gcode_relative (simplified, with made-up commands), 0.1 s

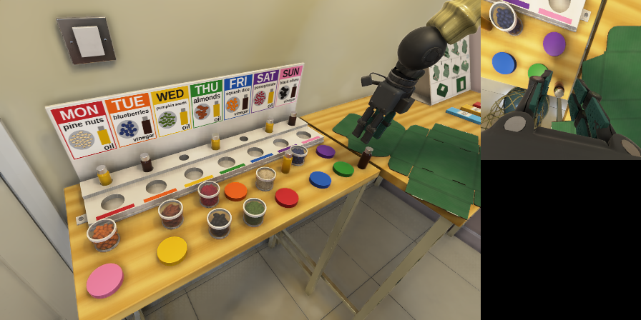R 514 -396 977, 14 -3 -99, -26 -97 -1, 42. Base. Camera 389 299 1328, 51 -60 -62, -73 -68 5

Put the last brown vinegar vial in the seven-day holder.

G91 G1 X-4.7 Y0.2 Z-3.5
